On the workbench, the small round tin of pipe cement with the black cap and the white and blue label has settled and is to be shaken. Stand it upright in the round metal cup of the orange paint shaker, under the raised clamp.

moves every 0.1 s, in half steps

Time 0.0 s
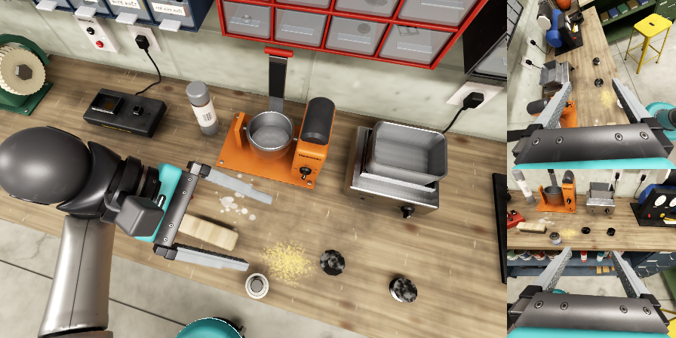C565 R523610180528556578594501465080e503625086 L497588267576563486464524410080e421609287

hold
L497514500499500501500
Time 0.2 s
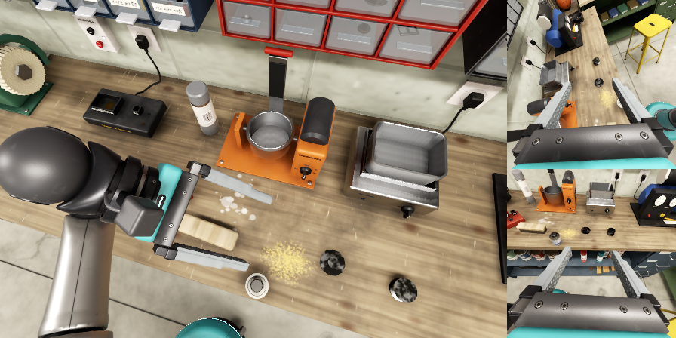C565 R523610180528556578594501465080e503625086 L496588267576563486464524410080e421609287

L492538497496502501500
L487562495494502503500
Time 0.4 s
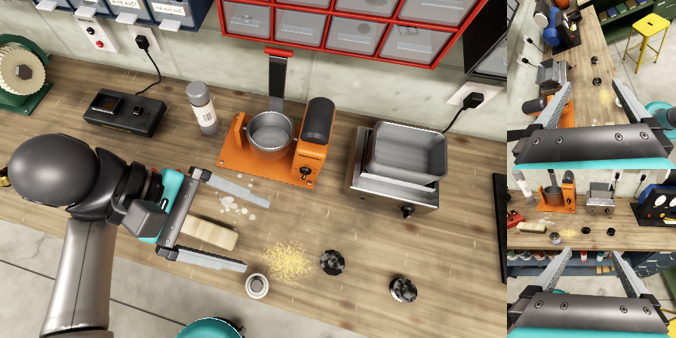C565 R523610180528556578594501465080e503625086 L495593267576563484463522410080e420613287

L483580494494502503466
L482590492493504504500
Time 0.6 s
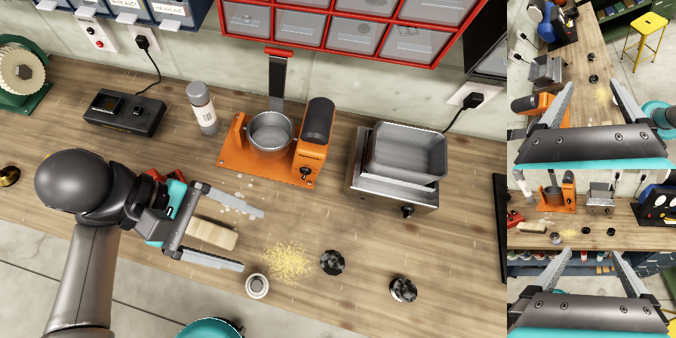C565 R523610180528556578594501465080e503625086 L494600266575563483462520410071e418621285

L480596491491504505500
L480600491491504505500e467584454
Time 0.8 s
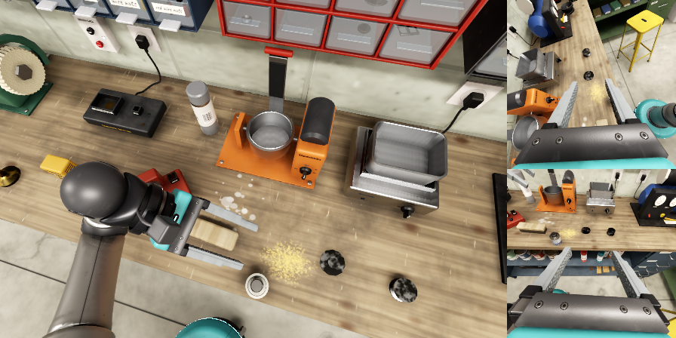C565 R523610180528556578594501465080e503625086 L491613265574564478460515410049e416631281

L479602489491504505500e464582444
L481600488491504505500e461572438
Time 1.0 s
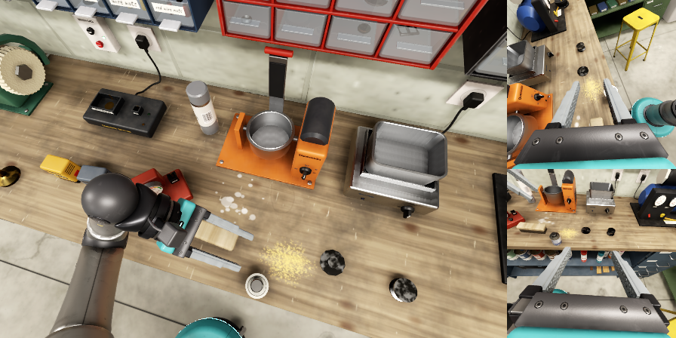C565 R523610180528556578594501465080e503625086 L489624264572565475458512410046e412640274

L485600490491504505500e448554436
L486602488491504505500e447546435
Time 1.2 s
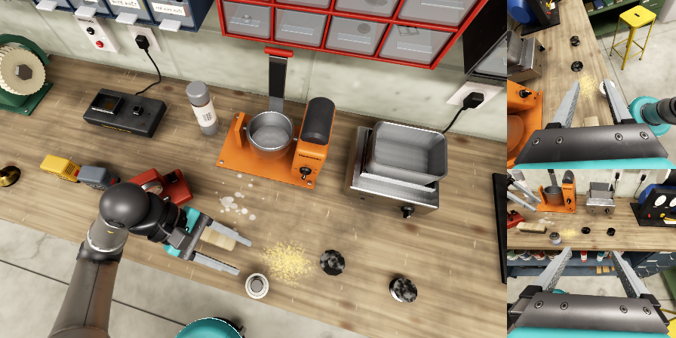C565 R523610180528556578594501465080e503625086 L488632263571565472457509410046e406647267

L488600484491504505500
L494590479493502504500
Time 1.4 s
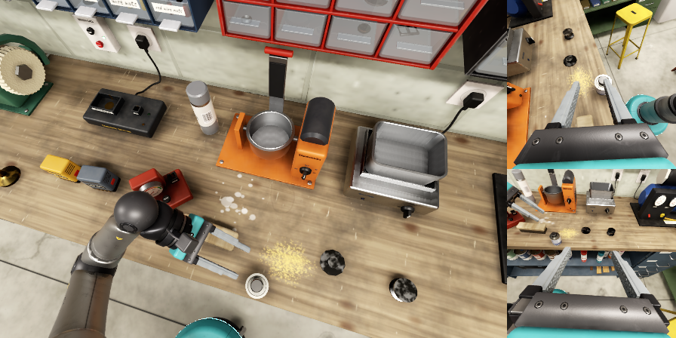C565 R523610180528556578594500465080e503625086 L486646260569565468455504411046e402652260

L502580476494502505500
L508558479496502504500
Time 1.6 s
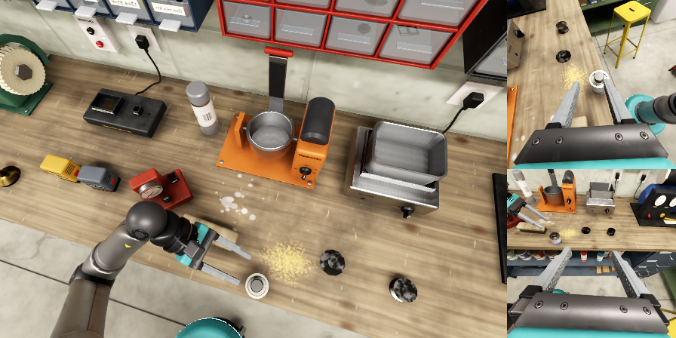C565 R523610180528556578594501465080e503625086 L487654257568565466455502411046e400655254

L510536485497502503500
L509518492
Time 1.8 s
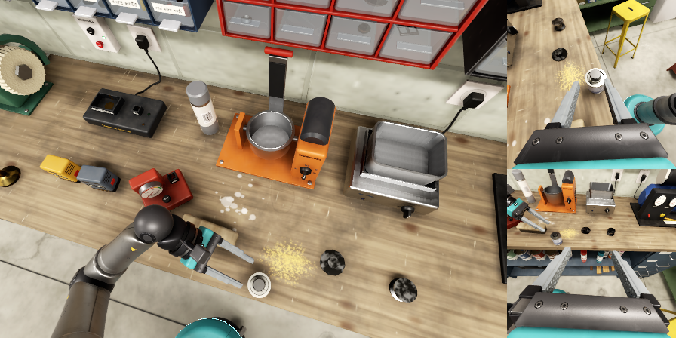C565 R523610180528556578594500465080e503625086 L488657256567565465454500411046e399657252

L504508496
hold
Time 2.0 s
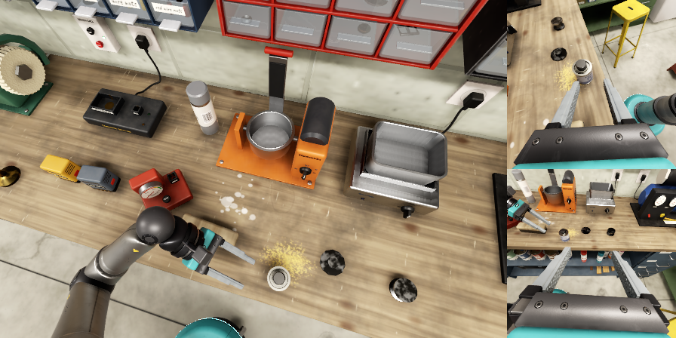C565 R523610180528556578594500465080e503625086 L488657256567565466454500411046e400657251

hold
L504500502
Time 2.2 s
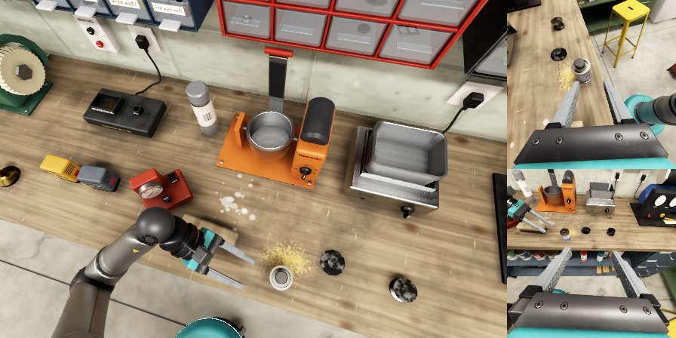C565 R523610180528556578594501465080e503625086 L488657256567565466454500411046e400657251

L525504501499494501500
L552510497499490501500
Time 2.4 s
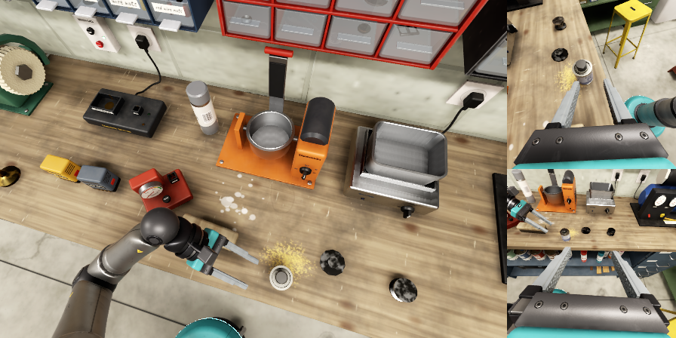C565 R523610180528556578594500465080e503625086 L492658256568566467457500410046e401657252

L578516495500486500500
L587522493501486499500
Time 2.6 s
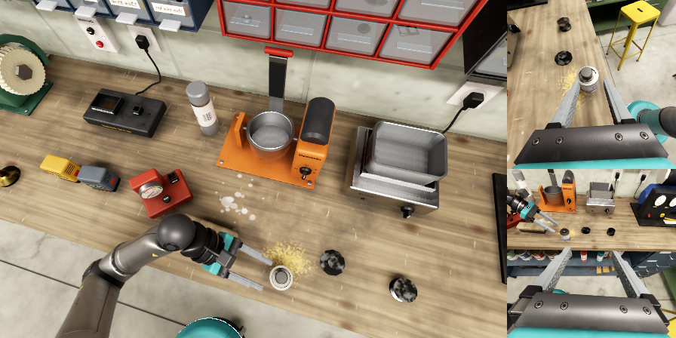C565 R523610180528556578594501465080e503625086 L501660255569566470461500408046e405658255

L568522491501490499500
L541520491
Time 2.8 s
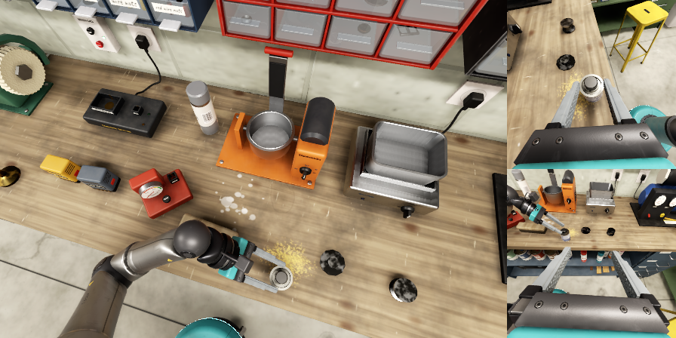C565 R523610180528556578594501465080e503625086 L507662254570566472463500407046e410659256

L524516494
L514512495
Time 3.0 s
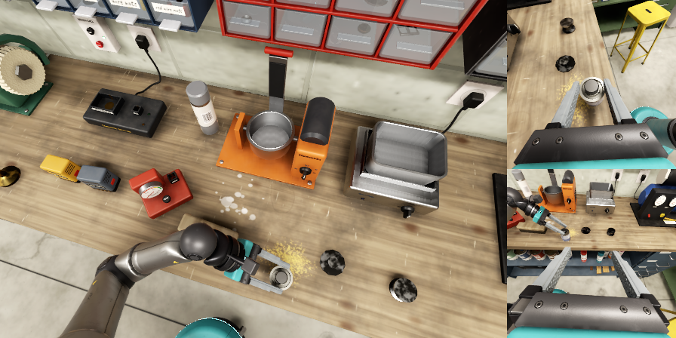C565 R523610180528556578594500465080e503625086 L510664253570566473464500407046e411659257

L509506497
L501502499
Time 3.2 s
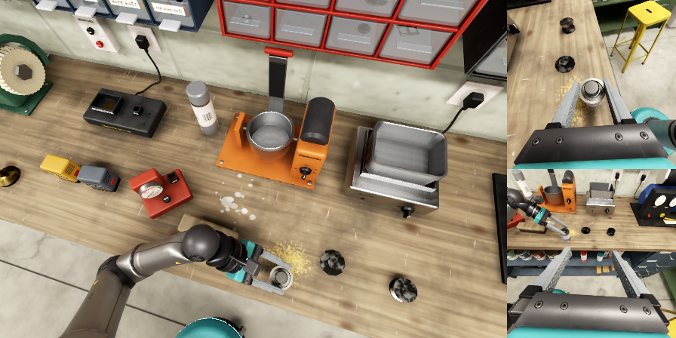C565 R523610180528556578594500465080e503625086 L511665253571565473464500407046e412660256

hold
L500500500500500500460
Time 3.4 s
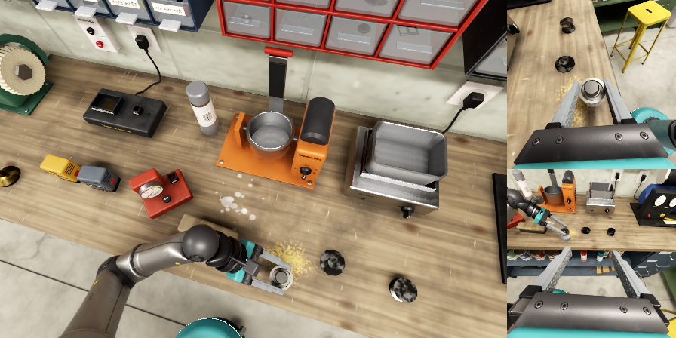C565 R523610180528556578594500465080e503625086 L510665253571565473464500407046e412660256

L500500500500500500460
L500500500500500500460
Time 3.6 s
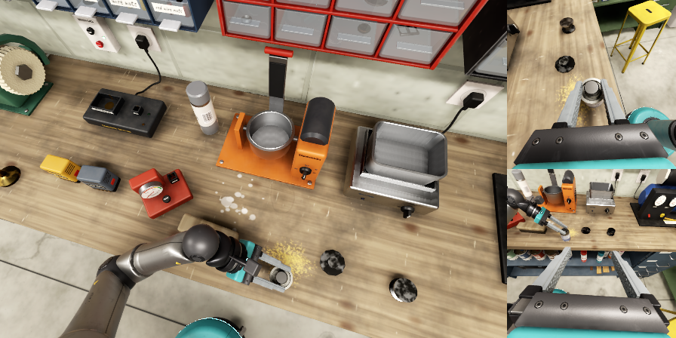C565 R523610180528556578594501465080e503625086 L510665253571565473464500407030e412660256

L500500500500500500465
L500500500
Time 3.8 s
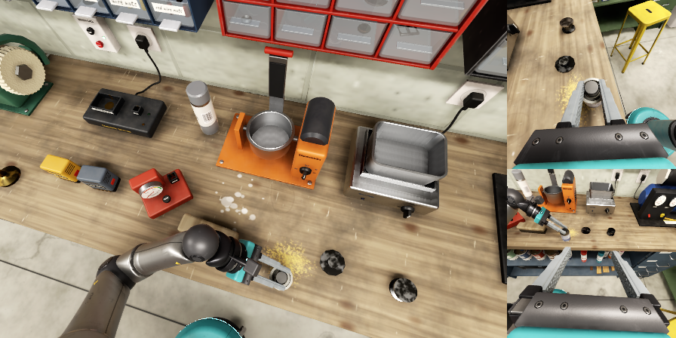C565 R523610180528556578594501465080e503625086 L510665253571566473464500407027e412660256

hold
hold
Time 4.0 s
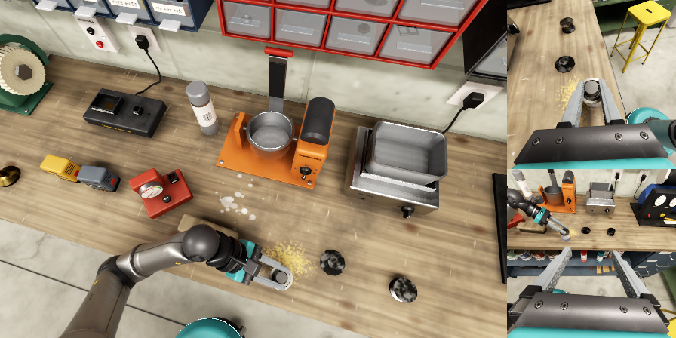C565 R523610180528556578594501465080e503625086 L510665253571565473464500407027e412660256

hold
L500490503
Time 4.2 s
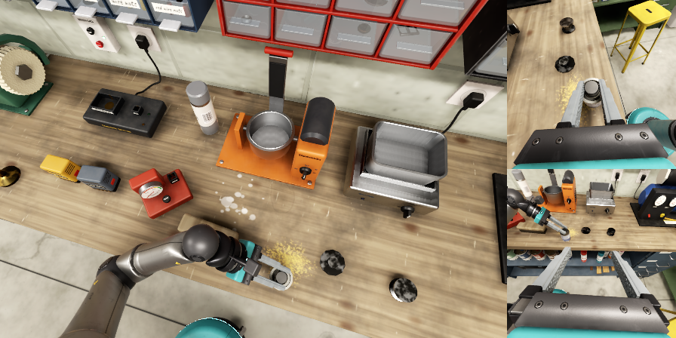C565 R523610180528556578594501465080e503625086 L510665253570566473464500407027e412660256

L500478508
L501462524
